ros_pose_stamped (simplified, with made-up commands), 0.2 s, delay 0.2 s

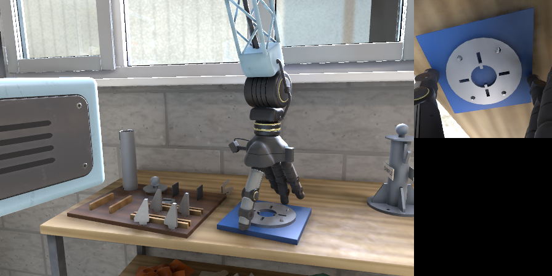R 699 1 36, -1 0 -100, 100 -9 -1, 152, tips 0 -89 177, 30 117 164, 0 90 178, -30 117 164. Camera 28 -321 340, 79 58 -18, 59 -81 -2
pose: {position: {x: 0.6995, y: 0.0007, z: 0.0363}, orientation: {x: -0.739, y: -0.674, z: 0.003, w: 0.001}}
gripper: {position: 0.1523}
thumb: {thumb_x: 0.0000, thumb_y: -0.0894, thumb_z: 0.1772}
index: {index_x: 0.0303, index_y: 0.1165, index_z: 0.1640}
middle: {middle_x: 0.0000, middle_y: 0.0903, middle_z: 0.1782}
ring: {ring_x: -0.0303, ring_y: 0.1165, ring_z: 0.1640}

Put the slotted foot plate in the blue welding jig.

pose: {position: {x: 0.6995, y: 0.0008, z: 0.0647}, orientation: {x: -0.739, y: -0.673, z: 0.003, w: 0.002}}
gripper: {position: 0.1411}
thumb: {thumb_x: 0.0000, thumb_y: -0.0814, thumb_z: 0.1757}
index: {index_x: 0.0303, index_y: 0.1249, index_z: 0.1567}
middle: {middle_x: 0.0000, middle_y: 0.0796, middle_z: 0.1779}
ring: {ring_x: -0.0303, ring_y: 0.1248, ring_z: 0.1567}
